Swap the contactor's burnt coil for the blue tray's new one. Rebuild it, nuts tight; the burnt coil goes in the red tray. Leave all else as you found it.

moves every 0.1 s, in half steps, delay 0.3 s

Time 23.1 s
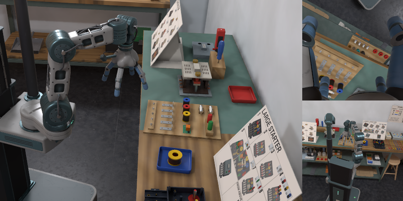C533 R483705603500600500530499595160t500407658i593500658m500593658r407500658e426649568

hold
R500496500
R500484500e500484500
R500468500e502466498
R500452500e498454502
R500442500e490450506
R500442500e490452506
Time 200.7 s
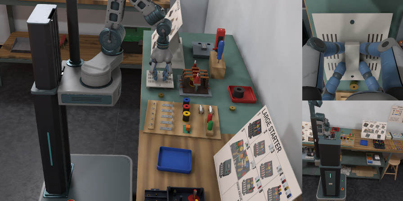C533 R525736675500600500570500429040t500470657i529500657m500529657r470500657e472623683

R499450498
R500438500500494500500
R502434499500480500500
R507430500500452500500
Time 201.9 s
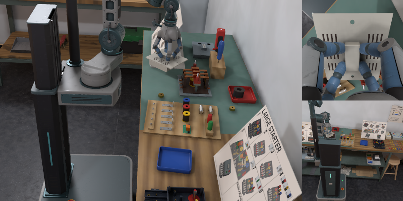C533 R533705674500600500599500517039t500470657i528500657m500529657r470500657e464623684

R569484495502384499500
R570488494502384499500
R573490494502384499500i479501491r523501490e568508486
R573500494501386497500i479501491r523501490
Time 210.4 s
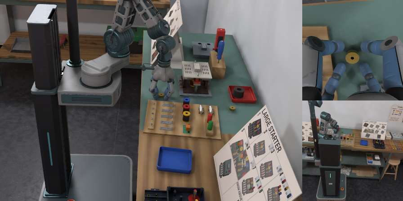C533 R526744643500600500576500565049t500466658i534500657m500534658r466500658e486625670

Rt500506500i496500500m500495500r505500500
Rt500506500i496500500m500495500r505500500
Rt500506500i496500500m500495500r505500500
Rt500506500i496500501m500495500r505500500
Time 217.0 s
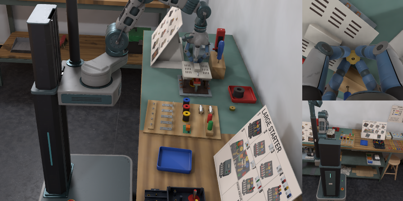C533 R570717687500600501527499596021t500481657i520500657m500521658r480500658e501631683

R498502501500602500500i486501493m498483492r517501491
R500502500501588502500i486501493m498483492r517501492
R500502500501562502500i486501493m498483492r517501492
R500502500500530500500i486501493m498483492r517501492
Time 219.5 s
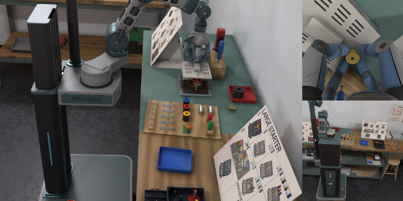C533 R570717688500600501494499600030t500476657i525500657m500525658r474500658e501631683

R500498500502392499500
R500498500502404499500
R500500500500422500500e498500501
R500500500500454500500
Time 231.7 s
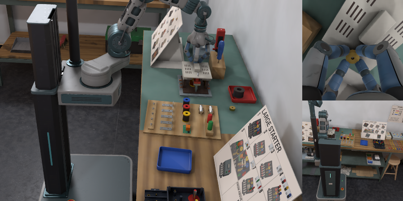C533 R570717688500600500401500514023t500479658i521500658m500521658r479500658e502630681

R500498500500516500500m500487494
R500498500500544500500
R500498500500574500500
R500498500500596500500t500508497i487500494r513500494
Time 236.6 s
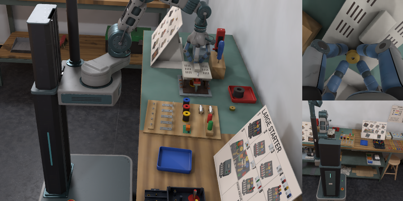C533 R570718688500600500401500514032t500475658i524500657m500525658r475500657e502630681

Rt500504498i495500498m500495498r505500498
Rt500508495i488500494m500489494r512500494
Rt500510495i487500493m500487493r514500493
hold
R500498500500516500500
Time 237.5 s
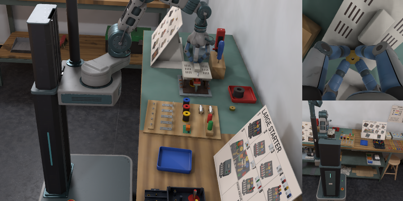C533 R570718688499600500402499522021t500480657i520500658m500520657r480500657e502630681

R500498500497610499500t500511495i483500491m500483491r517500492
R500500500498610501500t500512494i482500490m500482491r518500491
R500498500500612500500
R500498500500612500500r517500491
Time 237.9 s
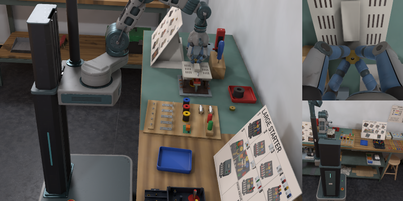C533 R570718687500600501440499580021t500480657i520500658m500520657r480500657e501631682

R500498500498612501500
R500498500498612501500e498510508
R500498500500612500500
R500498500500612500500
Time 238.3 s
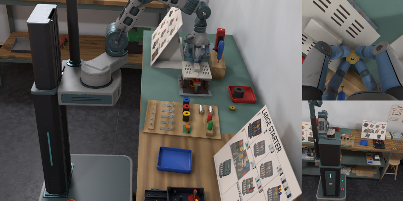C533 R570718688500600501516499599020t500481657i519500657m500520657r480500657e501631683

R502498499498612501500
R502498499498602501500
R500498500500588500500
R502498499500562500500
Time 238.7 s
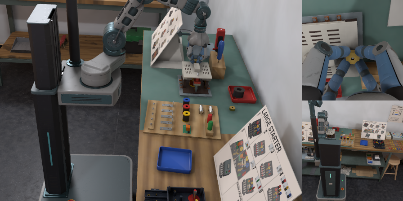C533 R570718688500600500583500556020t500481657i520500657m500520657r480500657e500632684

R502498499500530500500
hold
hold
R500498500500496500500t500509496i486500493m500487493r513500493
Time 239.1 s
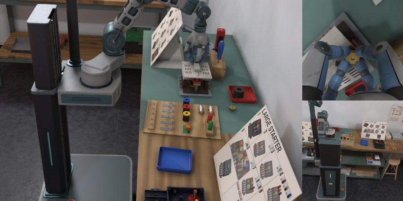C533 R570718688500600500600500504020t500480657i519500657m500520657r480500657e501633684

R500498500500492500500t500503499i495500498m500495498r504500498
R502498499500490500500t500499500i501500500m500501500r499500500
R502498499500488500500t500497500i503500500m500503500r497500500
R500500500500472500500t500497500i504500500m500504500r497500500
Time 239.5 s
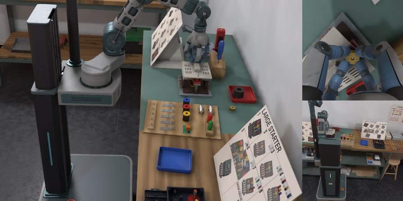C533 R570718688500600500600500505021t500480657i520500657m500520657r480500657e501633684

R499500498500450500500
R499500498500422500500
R500500500503402501500t500499500r499500500e500504500
R500500500503392501500t500499500i501500500
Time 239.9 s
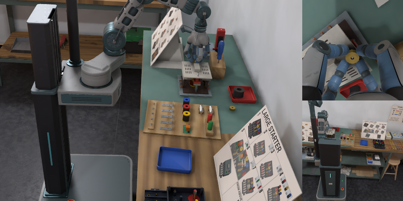C533 R570718688500600500598500521028t500477657i523500658m500524657r477500657e501633684

R498500501500388500500t500499500r499500500
R500500500499388498500t500499500
R500500500500388500500
R500500500500390500500m500501500
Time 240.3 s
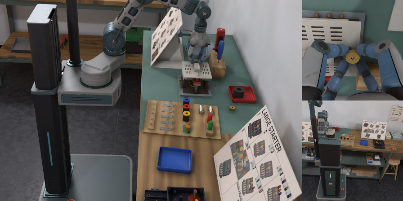C533 R570718688500600501561499579030t500476658i525500658m500525657r475500657e501633684

R499502498502390499500
R499500498502388499500t500498500
R500498500502388499500
R501500502500388500500e502500499
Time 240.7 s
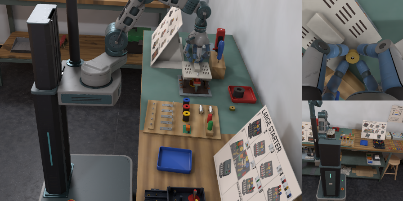C533 R570718688500600500484500599030t500476657i525500658m500525657r475500657e501631683

R500500500500392500500
R500500500500404500500
R501500497502422499500t500501500
R501500497500454500500
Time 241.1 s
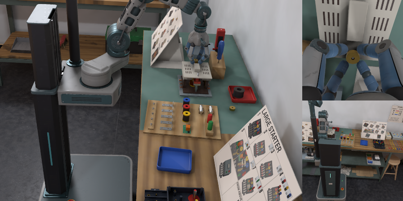C533 R570718688500600500418500557033t500474657i525500658m500526657r475500657e501630682

R500500500500484500500i502500500
R500500500
hold
Ri503500501
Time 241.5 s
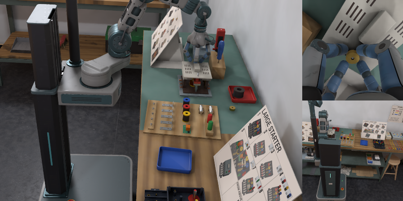C533 R570718688500600500401500513032t500475657i523500657m500526657r475500657e502630681

Rt500504500i497500501m500495500r504500500
hold
Rt500504500i496500500m500495500r504500500
Rt500499500i495500500m500499500r499500500
Rt500503498i494500497m500493497r506500497
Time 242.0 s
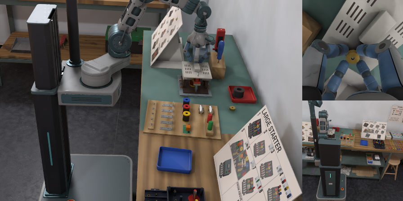C533 R570718688500600500401500514027t500477657i523500657m500524657r477500657e502630681

Rt500508496i487500494m500487494r513500494
hold
Rm500488494
R500500500500516500500
R500500500500544500500i488500494m500488494
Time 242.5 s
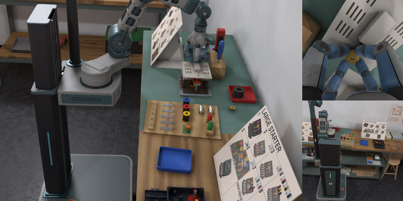C533 R570718687500600500401500514023t500479656i520500657m500521657r479500657e502630681

R500500500500574500500t500507497r512500495
R500500500500596500500t500508497i487500493m500487494r513500494e497506509
R500500500498608501500t500509496i485500492m500485492r515500493
R500500500498612501500t500510495i483500491m500483491r517500491
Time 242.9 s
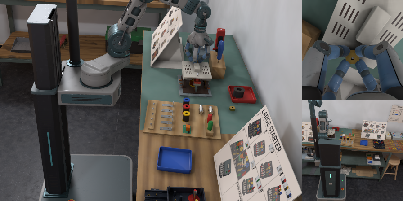C533 R570718687500600500406500534022t500479656i520500657m500521657r479500657e502630681

R500500500498612501500r517500492
R500498500500612500500t500510496
R500498500500610500500r516500492
R500498500498610501500
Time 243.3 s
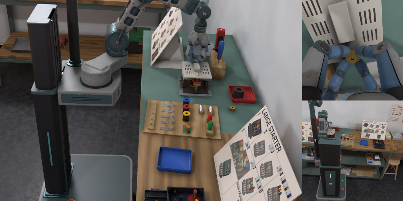C533 R570718688500600500457499590022t500480656i520500657m500520657r479500656e501631683

R500500500498612501500
R502500499500612500500e497510507
R502500499500612500500
R500498500498612501500
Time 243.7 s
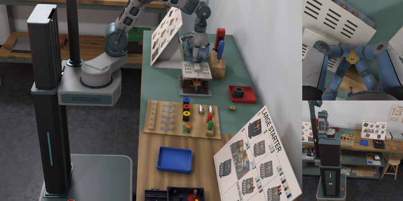C533 R570718688500600500535500594022t500480657i520500657m500520657r479500657e501631683

R502500499498604501500
R502500499500588500500
R500498500500562500500
R500498500500530500500
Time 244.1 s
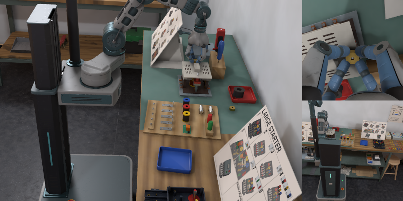C533 R570718688500600500592500539022t500480657i520500657m500520657r479500656e501633684

hold
hold
R502500499502496499500t500508496i487500493m500488494r512500494
R500500500500492500500t500503499i496500498m500496498r504500498
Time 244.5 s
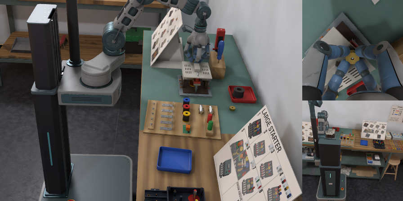C533 R570718688500600500600500503022t500480657i520500657m500520657r479500656e501633685

R500498500500490500500t500499500i501500500m500501500r499500500
R502500499500488500500t500497500i503500500m500503500r497500500
R501500497500472500500
R499500498500450500500
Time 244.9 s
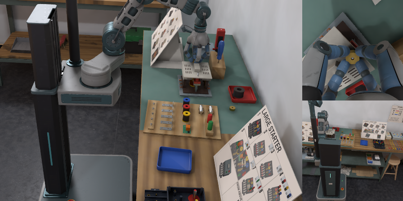C533 R570718688500600500600500506023t500479657i521500657m500521657r478500657e501633684

R500500500502424499500
R500500500502402499500i501500500
R500500500500390500500t500499500m500501500e501502502
R500500500500388500500i501500500
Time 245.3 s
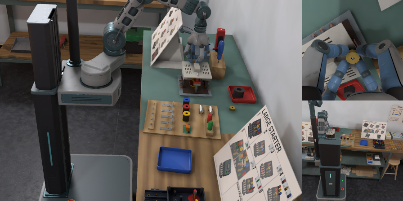C533 R570718687500600500594500533028t500477657i523500657m500524657r476500657e501633684

R498500501500388500500i501500500
R500500500500388500500t500499501r499500501
R500500500500390500500
R499500498500390500500
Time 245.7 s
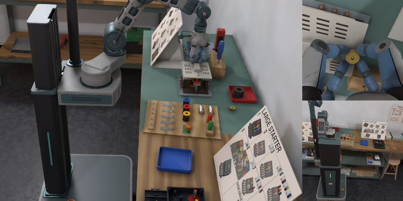C533 R570718688500600501543500590030t500476657i524500657m500524657r476500657e501632684

R501500497502388499500t500498501
R501500497502388499500e501500497
R500500500502388499500m500501500
R499500503500392500500
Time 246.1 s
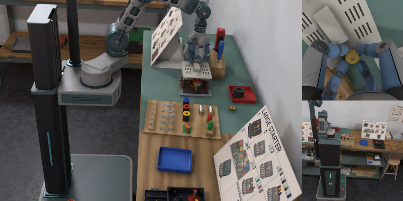C533 R570718688500600500465500594030t500475657i525500657m500524657r475500658e501631683

R500500500500404500500
R500500500500422500500
R500498500500456500500
R501500497500484500500i502500501
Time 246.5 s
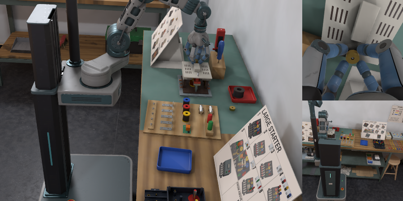C533 R570718688500600500409500540032t500475658i525500657m500525657r475500658e501630682

hold
hold
R500500500
Rt500506500i497500501m500496501r505500500
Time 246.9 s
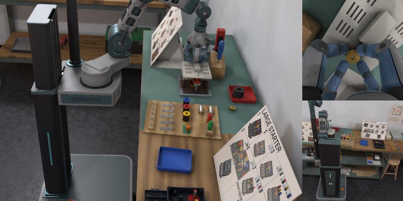C533 R570718688500600500401500513032t500474658i524500657m500525657r475500658e502630681

hold
Rt500506500i496500501m500496501r505500500
Rt500500499i501500500m500497500r501500500
Rt500506497i493500496m500492496r508500496
Rt500511495i485500493m500486493r515500493
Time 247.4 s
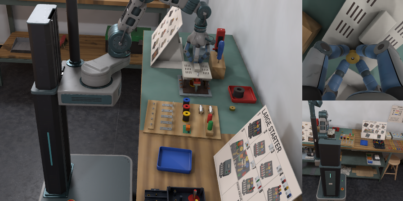C533 R570718688500600500401500514025t500478658i522500658m500523658r478500658e502630681

Rt500514493i481500490m500482490r519500490
Rt500513494
R500500500500516500500i482500491
R500500500500544500500
R500498500500574500500
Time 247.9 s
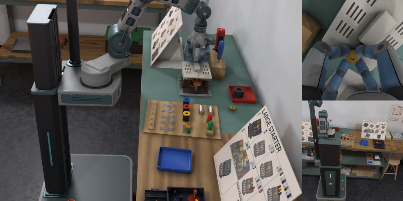C533 R570718688500600500401500514022t500480657i521500657m500521657r479500657e502630681

R500498500500596500500
R500500500500606500500e495506511
R500500500500610500500
R500500500498612501500
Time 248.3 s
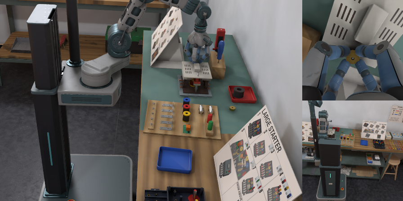C533 R570718688500600500409500542022t500480657i521500657m500521657r480500657e502630681

R500500500498612501500
R500498500498612501500
R500498500500612500500
R500500500500612500500
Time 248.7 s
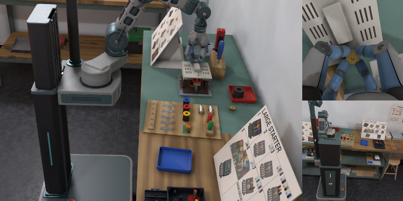C533 R570718687500600501466499594022t500480657i521500657m500521657r480500657e501631683

R500500500500612500500e496508505
R500500500498612501500
R500498500498610501500
R500500500500602500500
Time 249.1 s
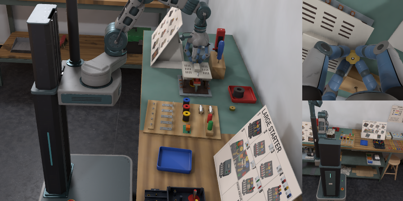C533 R570718687500600500545500589022t500480657i521500657m500521657r480500657e501631683

R500500500500588500500
R500498500500562500500
R502498499500530500500
hold
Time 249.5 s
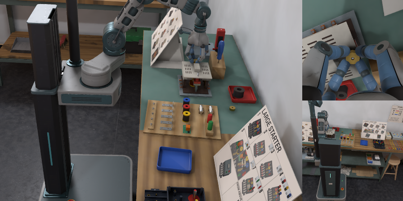C533 R570718688500600500595500531022t500480657i521500657m500521657r480500657e500633684

hold
hold
hold
R500500500500496500500t500506497i491500496m500491496r509500496
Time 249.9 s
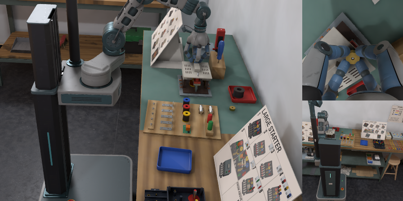C533 R570718688500600500600500503022t500480657i521500657m500521657r480500657e500633684

R500500500500494500500t500501500i499500500m500499500r501500500
R500500500500492500500t500498500i502500500m500502500r498500500
R500500500500488500500t500497500i504500500m500504500r497500500
R500500500500472500500
R500500500500452500500
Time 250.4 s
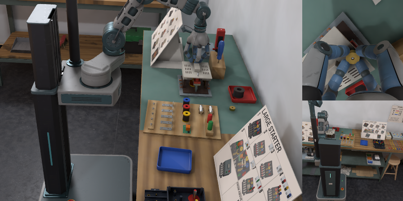C533 R570718688500600500600500506024t500479658i522500658m500522657r478500658e500633684

R502500499501424502500i500500499m500499500r498500500
R500500500501400502500i499500500m500499500e502502499
R500500500502390499500t500499500
R498500501502388499500i500500501m500501500
